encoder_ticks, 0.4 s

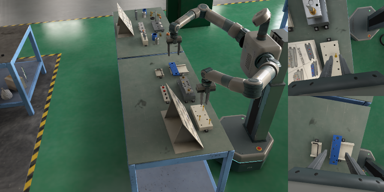R joints 117 49 -119 93 -73 81 -55, 635 -360 164, 0 0 -100, -100 -6 0, 76. L joints 111 52 -114 120 -82 77 -23, 521 274 108, 0 0 -100, -100 -4 0, 26. Torso joints 681. Base. Camera 1010 1672 1360, -3 -78 -63, -100 8 -5
3376,2602,689,3104,1216,2966,1421,76,3313,2636,748,3409,1112,2928,1782,26,681,0,0,2048

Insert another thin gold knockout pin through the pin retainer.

3376,2602,689,3105,1216,2966,1422,76,3288,2637,739,3413,1082,2910,1790,26,681,0,0,2048
